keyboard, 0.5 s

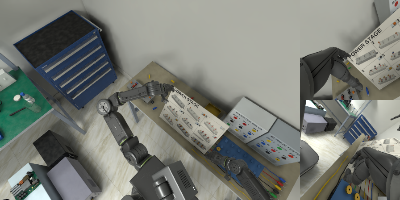R 306 1122 157, -5 100 7, -81 -9 58, 9, tips 14 24 90, 14 55 92, 6 37 62, -9 34 55, -18 33 50. L 51 898 507, 0 100 0, -71 0 -71, 81, tips 13 10 103, 18 -89 104, 3 -90 105, -11 -90 102, -24 -88 86. Base. Camera 1211, -6 88 47, 100 7 0

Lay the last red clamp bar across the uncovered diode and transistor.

R> d120 f24 s35 e1 j1 x1
